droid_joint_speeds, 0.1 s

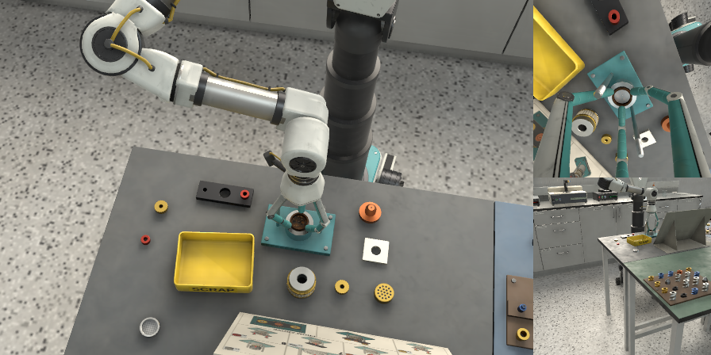R joints 68 28 -110 122 57 -77 -28, 373 -6 835, 0 1 -100, -63 77 0, 36, tips 0 -25 199, 22 12 199, -20 11 199. Torso joints 477. Base. Camera 941 133 2065, -46 -17 -87, -33 94 -1

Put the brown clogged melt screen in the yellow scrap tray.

[0.03, 0.01, 0.02, 0.03, 0.04, -0.03, 0.01, 0.88, 0.000, 0.000, 0.000, 0.000, 0.000, 0.000, 0.000, 0.000, 0.000, 0.000, 0.000, 0.000, 0.00]
